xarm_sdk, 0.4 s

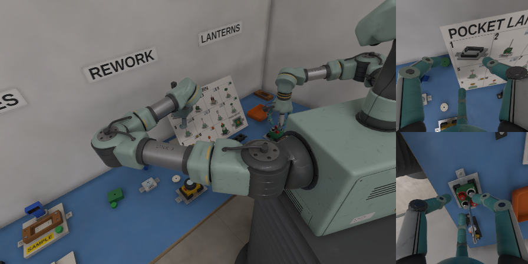R 485 -126 99, 0 0 -100, 91 -42 0, 46, tips 0 -32 147, 26 16 147, -26 15 147. L 543 346 237, 64 17 -75, 55 -78 29, 87, tips 0 52 147, 45 -25 147, -45 -26 147. Base. Camera -198 376 717, 77 -12 -63, -23 -97 -10
right.set_servo_cartesian([485.0, -126.4, 99.0, -179.9, 0.3, 65.0])
right.set_gripper_position(274)
right.move_thumb(0.0, -32.0, 146.7)
right.move_index(26.4, 15.5, 146.9)
right.move_middle(-26.2, 14.9, 146.5)
left.set_servo_cartesian([542.8, 346.0, 236.7, 158.6, -36.8, 48.3])
left.set_gripper_position(520)
left.move_thumb(0.0, 51.7, 146.7)
left.move_index(44.6, -25.5, 146.5)
left.move_middle(-44.6, -25.6, 146.6)
base.move(0.0, 0.0, 0.0)

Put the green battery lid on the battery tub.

right.set_servo_cartesian([478.2, -137.8, 200.0, -182.7, -1.1, 63.0])
right.set_gripper_position(352)
right.move_thumb(0.0, -37.8, 146.7)
right.move_index(32.0, 19.1, 146.9)
right.move_middle(-32.7, 18.5, 146.4)
left.set_servo_cartesian([494.4, 440.8, 197.0, 160.0, -36.7, 57.4])
left.set_gripper_position(524)
left.move_thumb(0.0, 51.8, 146.7)
left.move_index(45.0, -25.6, 146.5)
left.move_middle(-45.2, -25.5, 146.5)
